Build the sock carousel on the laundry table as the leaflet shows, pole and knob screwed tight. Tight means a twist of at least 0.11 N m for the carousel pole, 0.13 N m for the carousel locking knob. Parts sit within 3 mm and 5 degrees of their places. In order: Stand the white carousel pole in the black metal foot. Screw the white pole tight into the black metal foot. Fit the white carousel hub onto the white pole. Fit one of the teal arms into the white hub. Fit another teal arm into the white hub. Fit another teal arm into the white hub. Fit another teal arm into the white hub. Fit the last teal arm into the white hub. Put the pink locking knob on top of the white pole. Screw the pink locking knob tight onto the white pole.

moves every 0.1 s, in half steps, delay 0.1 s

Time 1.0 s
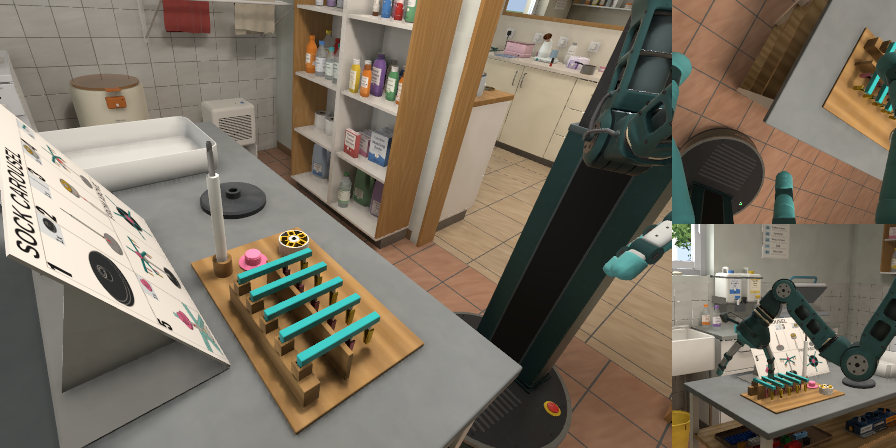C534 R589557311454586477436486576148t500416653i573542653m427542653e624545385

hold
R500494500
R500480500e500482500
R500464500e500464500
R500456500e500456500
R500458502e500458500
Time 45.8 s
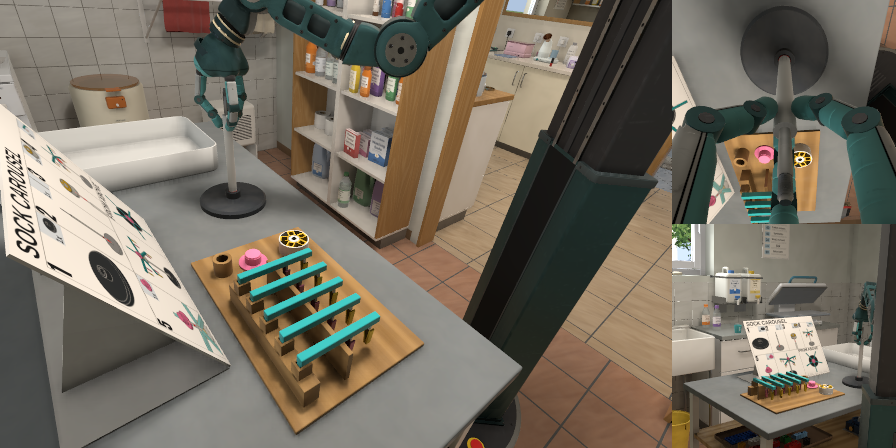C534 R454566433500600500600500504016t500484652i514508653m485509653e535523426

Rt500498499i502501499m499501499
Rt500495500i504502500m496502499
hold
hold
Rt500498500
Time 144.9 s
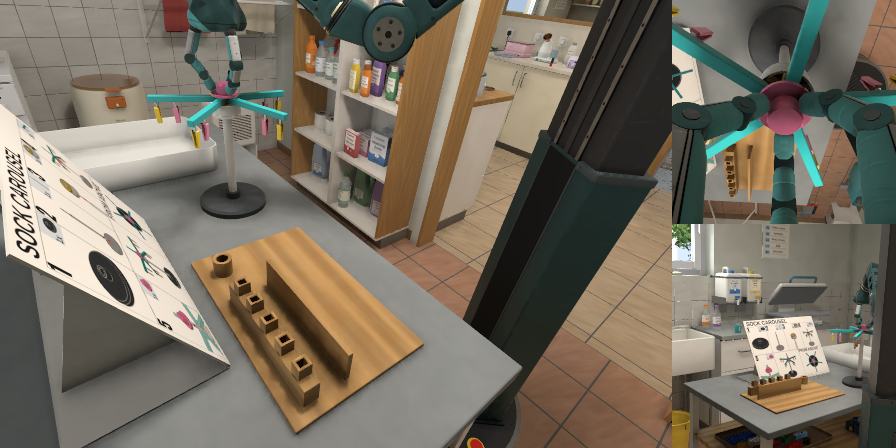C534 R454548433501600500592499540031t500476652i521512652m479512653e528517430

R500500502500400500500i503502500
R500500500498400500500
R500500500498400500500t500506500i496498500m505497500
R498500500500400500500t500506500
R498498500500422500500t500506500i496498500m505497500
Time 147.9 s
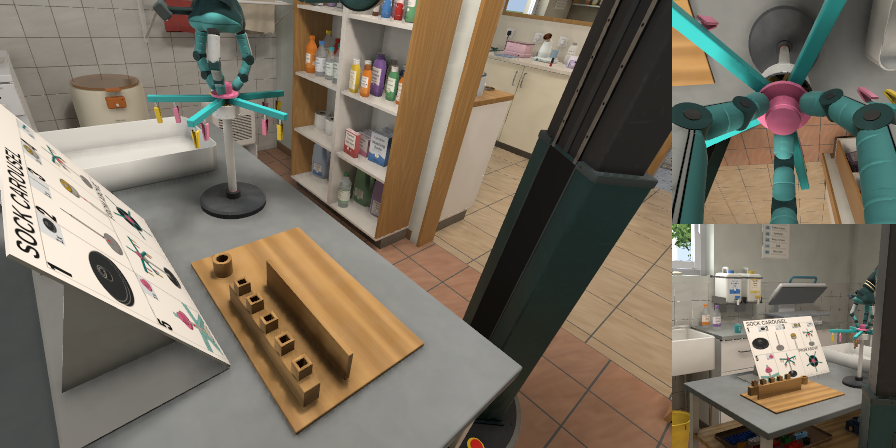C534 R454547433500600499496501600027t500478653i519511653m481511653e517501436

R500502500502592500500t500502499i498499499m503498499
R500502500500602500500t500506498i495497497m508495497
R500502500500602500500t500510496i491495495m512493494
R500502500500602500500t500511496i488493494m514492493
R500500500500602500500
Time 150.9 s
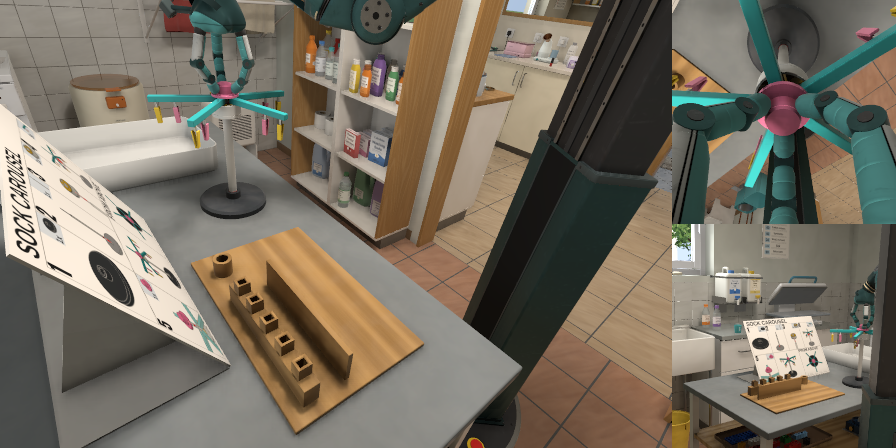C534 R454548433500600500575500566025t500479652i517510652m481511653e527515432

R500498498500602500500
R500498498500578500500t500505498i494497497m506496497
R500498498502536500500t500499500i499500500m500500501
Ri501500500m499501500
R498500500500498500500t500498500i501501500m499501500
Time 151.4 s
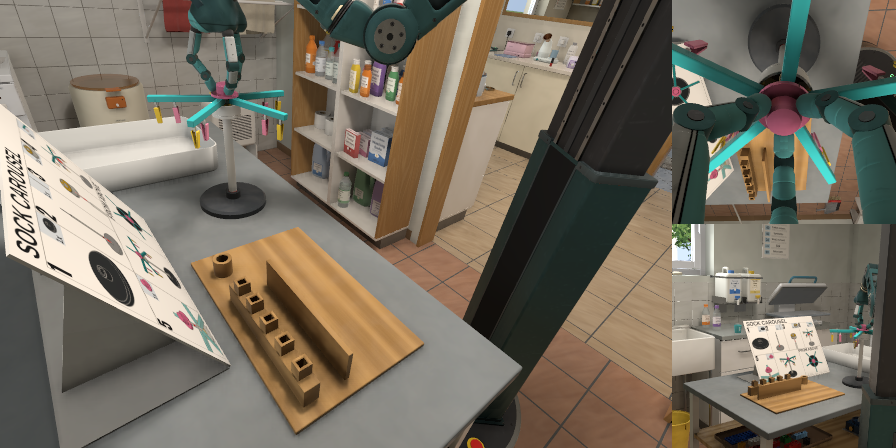C534 R454548433500600500600500508026t500479652i518510653m481511653e530519427

R500500500500474500500t500498500i501501499m498501499
R500500500500434500500t500497500i502501499m498501499
R500500500500408500500t500495500i505503500m496503500
R500500502498400500500
R500500502498400500500
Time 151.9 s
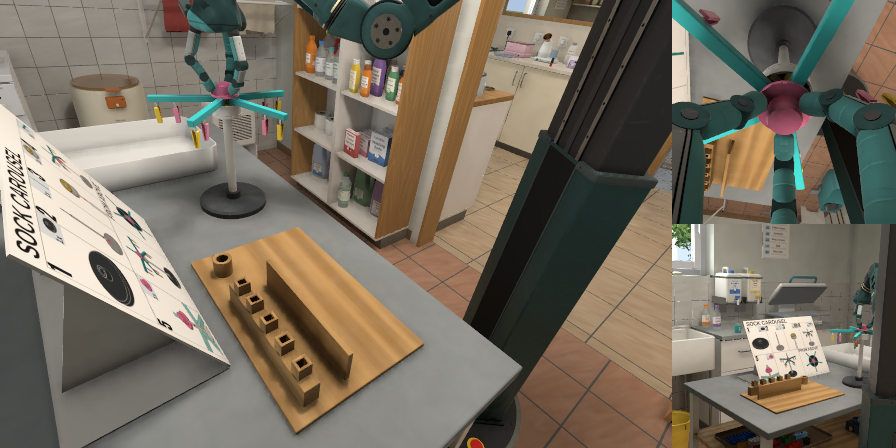C534 R454548433500600500583499556036t500474653i522513652m477513653e527515432

R500500502500400500500
R498500500500400500500t500505500i495497500m505497500
R498500498498400500500i495497500
R500498500498422500500t500505500i495497500m505497500
R500498500500462500500t500505500i495497500m505497500
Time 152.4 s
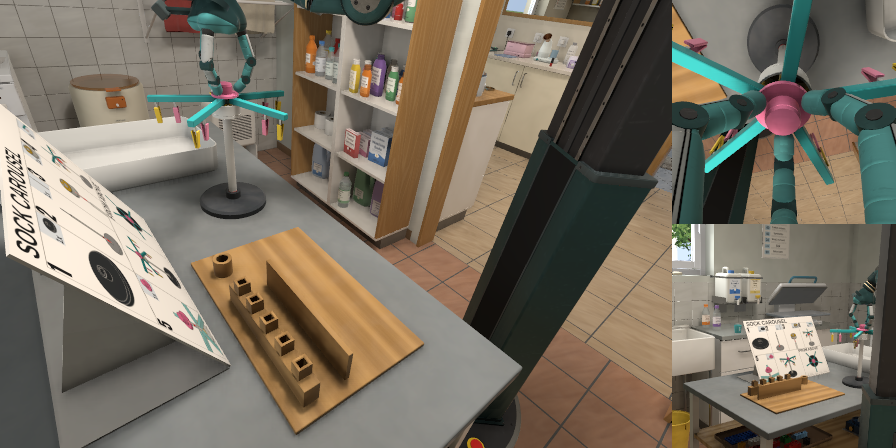C534 R454548433501600500504500600030t500476653i520512653m479512653e517501436

R500500500500514500500t500505500i495497500m505497500
R500500502500564500500t500500499i497498500m501499500
R500502502500592500500t500504498i495497497m506496497
R500502500500602500500t500508496i491495494m511494494
R500502498502602500500t500511496i488493493m514492493
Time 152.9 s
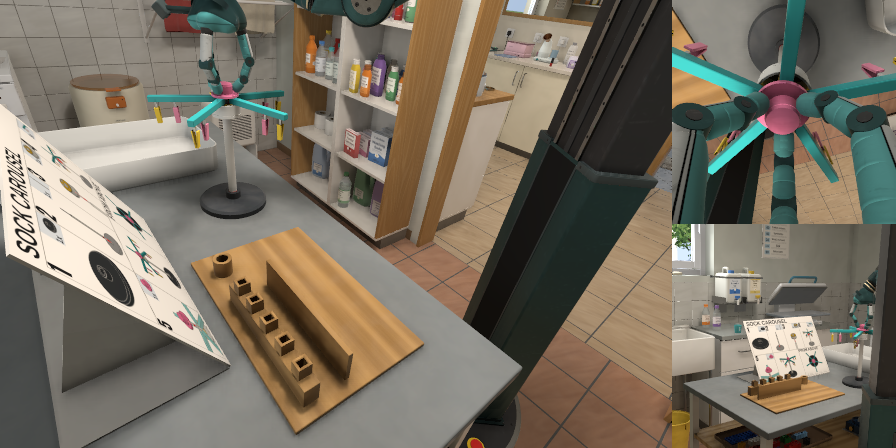C534 R454548433501600500543500590026t500478653i517510653m481511653e524511434

R500500498502602500500
R500500498500602500500
R500500498500602502500
R500500498500578502500t500505498i494497497m507496497
R498500498500536500500t500499500i499500500m501500500
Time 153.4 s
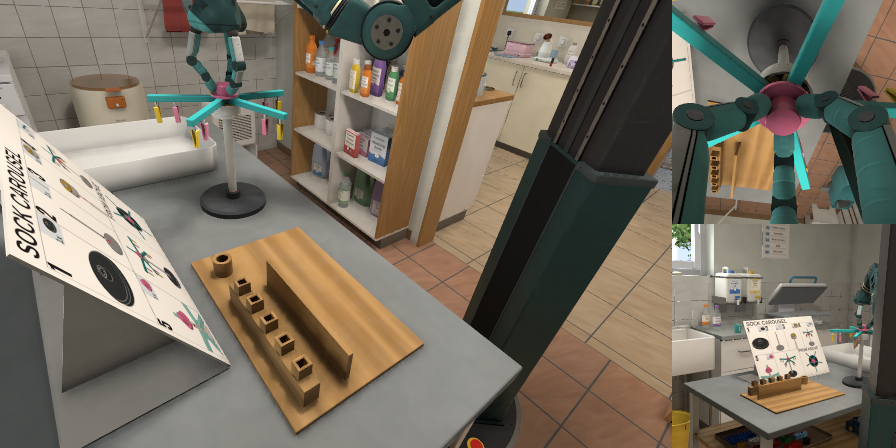C534 R454548433500600499598500517025t500479652i517510652m481511653e530519428

Ri501500500m499500500
Rt500498500i501501500m499501500
R500500498502476500500t500498500i501501500m498501500
R500500500502436500500t500497500i502501500
R500500500500408500500t500495500i506503499m495503499
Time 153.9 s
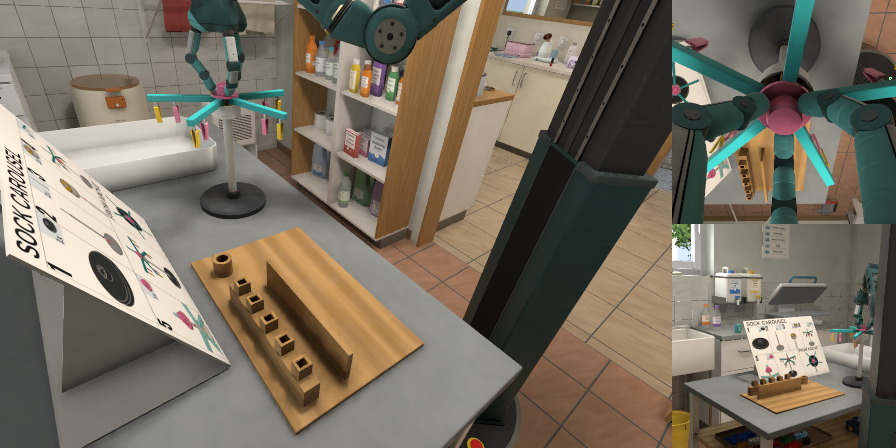C534 R454548433500600500598500522030t500476652i520511653m479512653e530518429

R500500502498400500500m496502499
R500500502498400500500i503502500
R500500502500398500500
R498500500500400500500t500505500i497498500m504497500
R498500500498400500500i496498500
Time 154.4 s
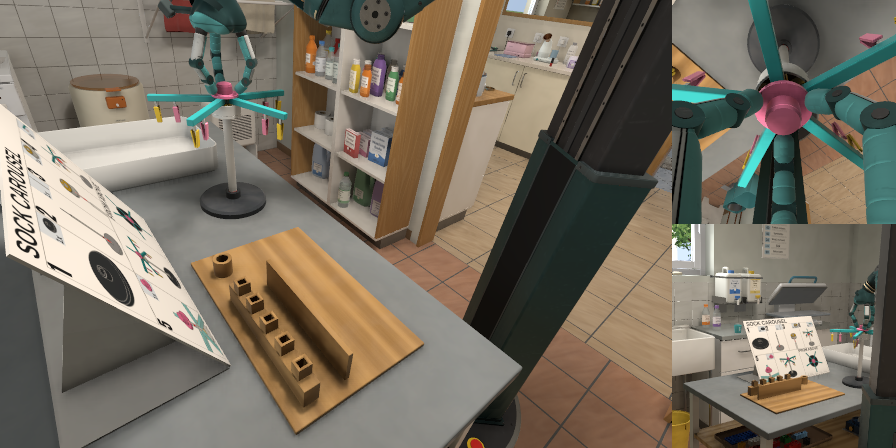C534 R454548433500600501539499592040t500472652i524514652m475514652e521507435

R500498500498422500500t500505500i496498500
R500498500500462500500t500505500i496498500m505497500
R500500500500514500500t500505500i496498500
R500500500500564500500t500500499i496498500m501500500
R500502500502592500500t500499499i496498500
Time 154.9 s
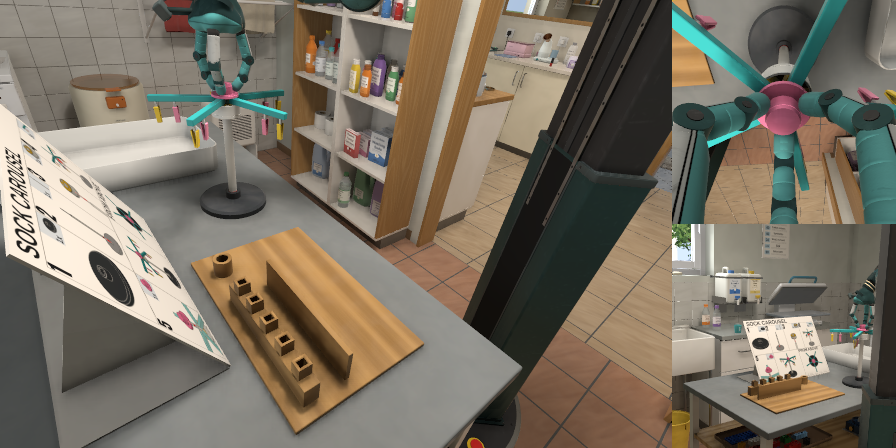C534 R454548433500600500501500600028t500478653i519511652m480512653e517501436

R500502500502602500500t500503499i499499500m503498499
R500500500500602500500t500507498i496497497m507496497
R500500498500602500500t500511497i492495496m512493495
R500500498500602500500t500511496i489493494m514492493
R500500498500602500500
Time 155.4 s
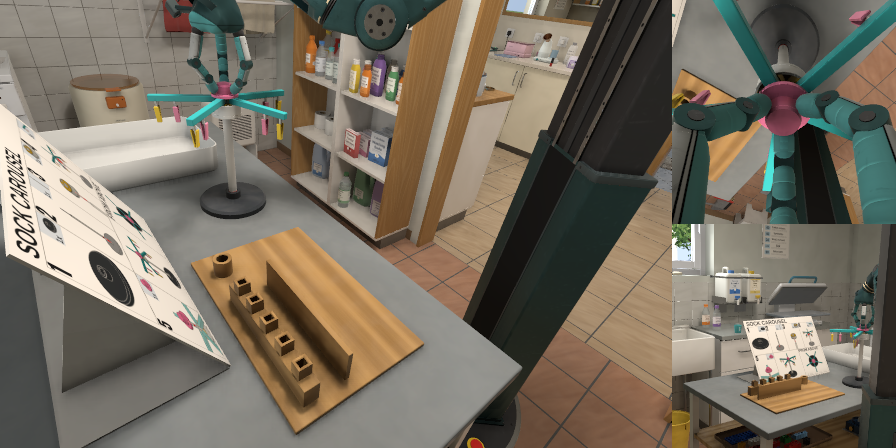C534 R454548433501600500581499559025t500480652i517510652m481511653e527515432

R500500500500578502500t500505498i494497497m506496497
R500500500500536502500t500499500i500500501m499500500
Ri501501500m499501500
Rt500498500i501501500m498501500
R500500498502476498500t500498500i502501500m498501500
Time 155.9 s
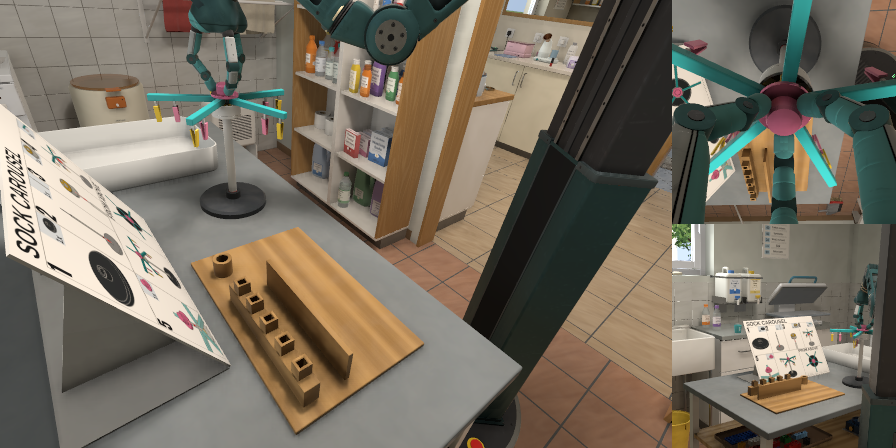C534 R454548433500600499600500508028t500479653i519511653m480512653e530519427

R500500498502436498500t500497500i502501500m498501500
R500500500500408500500t500494500i506503500m496502500
R500500502498400500500
R500500502498400500500
R500500502498400500500i501501500
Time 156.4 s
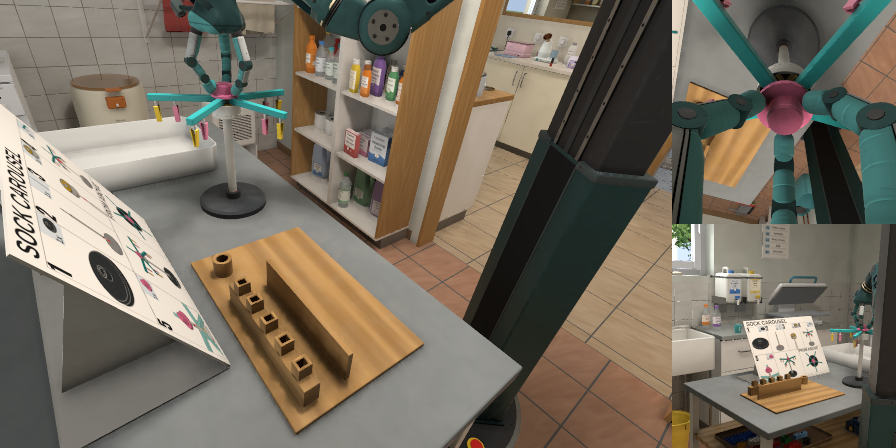C534 R454548433501600500571499571039t500472653i524514653m476514653e525513433

R498500502498398500500t500505500i495497500m505497500
R498498500500400500500i495497500
R500498498500422502500t500505500i495497500m505497500
R500498498498464500500t500505500i495497500m505497500
R500500500500492500500t500505500i495497500m505497500
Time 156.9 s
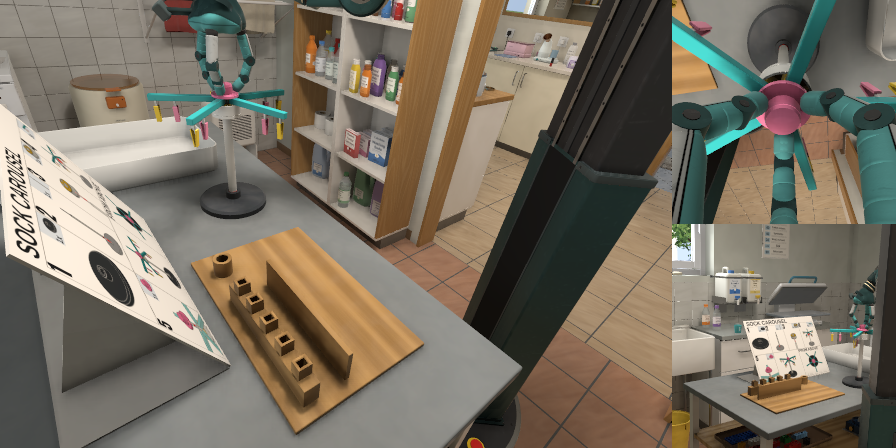C534 R454548433500600500496500600029t500477653i520511653m480511653e517500436

R500500502500500500500t500505500i495497500m501499500
Rt500503498i496498498m505497497
Rt500506497i492495495m510494495
R498502500500524500500t500507496i491495495m511494495
R498500500502564500500
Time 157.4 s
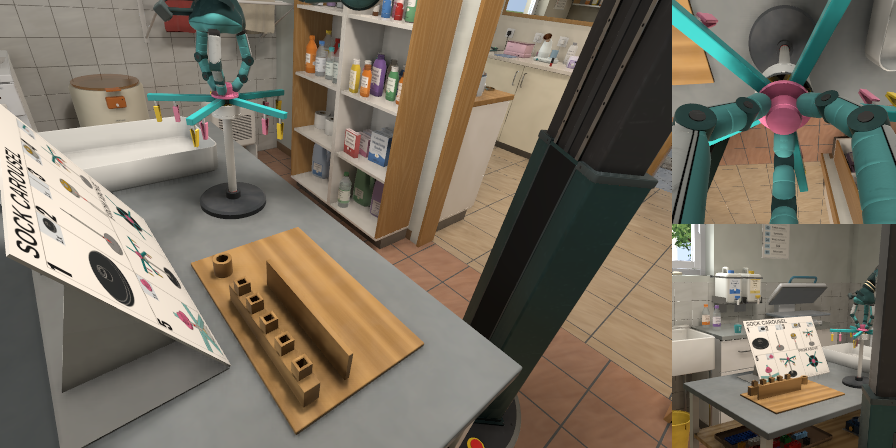C534 R454548433501600500497500600025t500479653i517510653m482511653e517501436

R500500500502592500500t500507497
R500500500500600500500t500508496i490495495m511493494
R500500500500602500500t500509497i489494495m513493494
R500500500500602500500t500510496i488493494
R500500500500602502500
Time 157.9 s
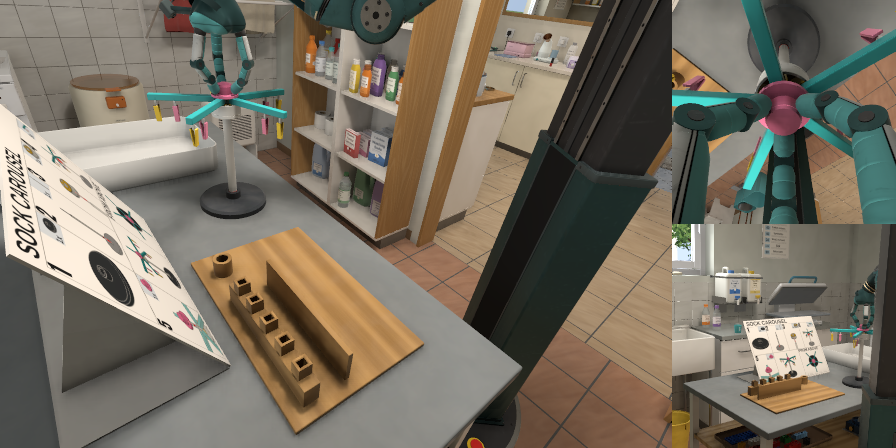C534 R454548433501600500575499566024t500480652i517510652m482510653e527515432

R500500498502600500500t500509496
R500500498502576500500t500505498i494497497m507496497
R498500498500536500500t500500501i499500500m501500500
Rt500499500i501500500m499500500
R500500500t500498500i501501500m499501500
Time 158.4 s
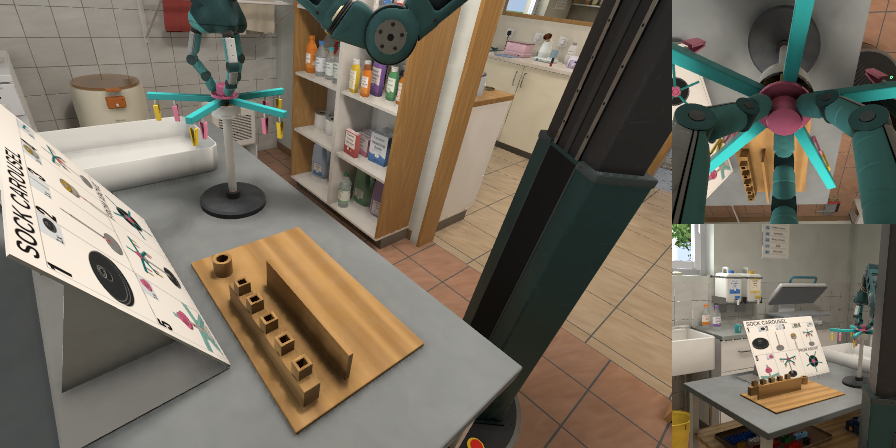C534 R454548433500600499600500508026t500479653i518511653m481511653e530519427

R500502500500474500500t500498499i501501499m498501499
R500502500500434500500t500497499i502501499m498501499
R500500500500408500500t500494500i506503500m495503500
R500500502500400500500i506503500
R500500502500400500500i504502500
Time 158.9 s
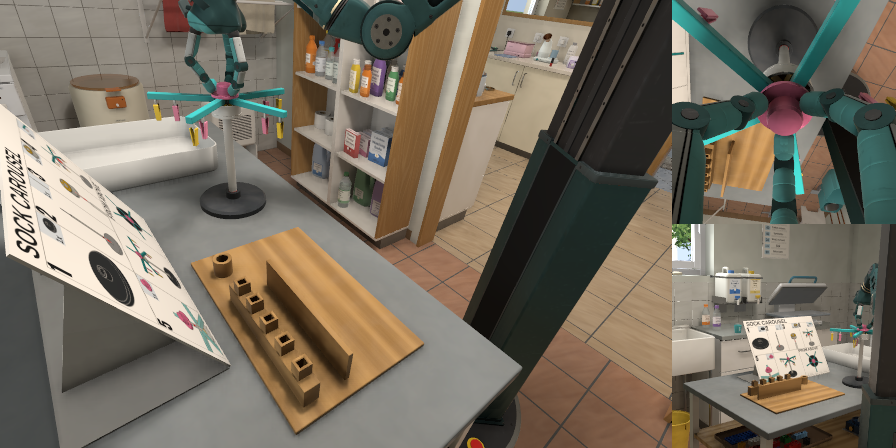C534 R454548433500600500583500556036t500474652i523513652m477513653e527515432

R500500500498400500500i501500500
R498500500498400500500t500505500i496498500m505497500
R498498500500400500500
R500498500500422500500t500505500i496498500m505497500
R498500500498462500500t500505500i496498500m500500499
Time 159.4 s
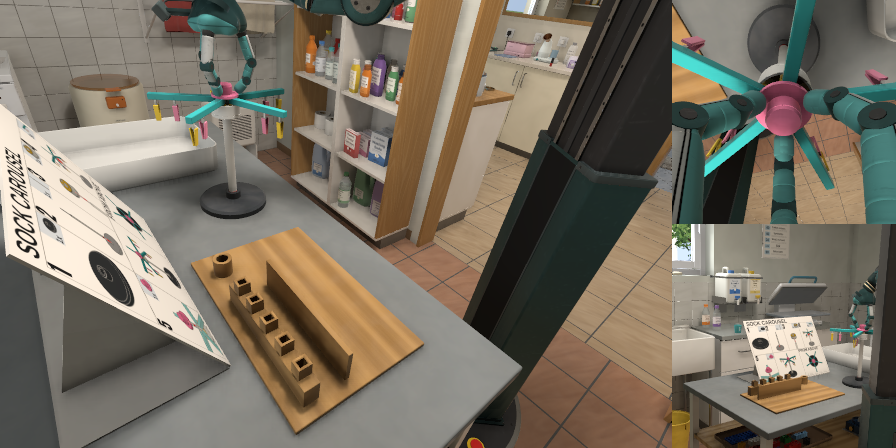C534 R454548433500600500504500600033t500476652i522513652m478513653e517501436

R500500500500514500500t500505500i496498500
R500500502502564500500t500505500i496498500
R500500502500594500500t500500499i496497500
R502500502500602500500t500503498i498499499m502499499
R502500502500602500500t500506498i494496497m507496498
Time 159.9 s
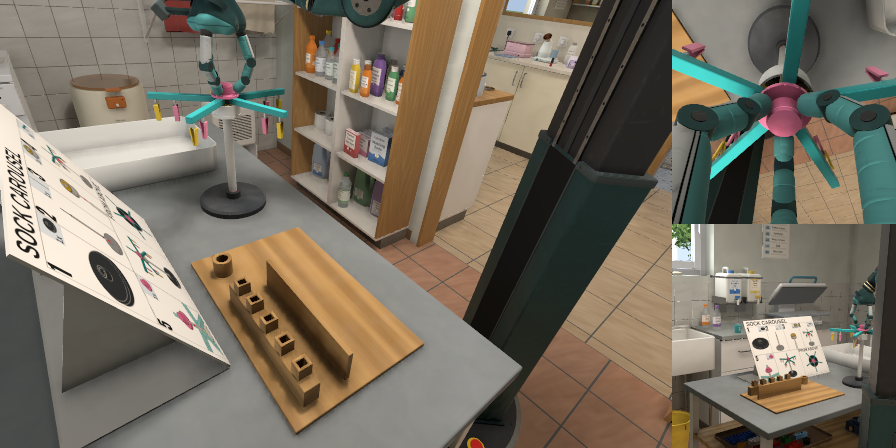C534 R454548433501600500544500590029t500479653i518510653m477513652e524511434

R500500500500602500500t500510496i490494494m511494495
R502500500502602500500t500511496i489493494m511494496
R502500498502602500500t500509496i491494495m508495496
R500500498500580502500t500508497i492495496m507496497
R500500498500538502500i491494496m508495497
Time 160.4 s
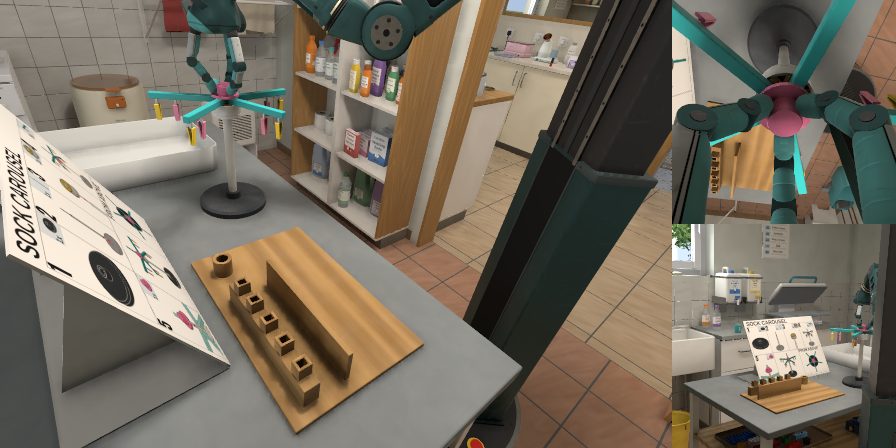C534 R454548433500600500599500517025t500481652i518510652m480511651e530519427

Rt500508497i489493495m510494496
Rt500508496i488493494
Rm511494495
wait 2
R502498498t500504499i494497498m506497498
Rt500500501i499500500m500500501
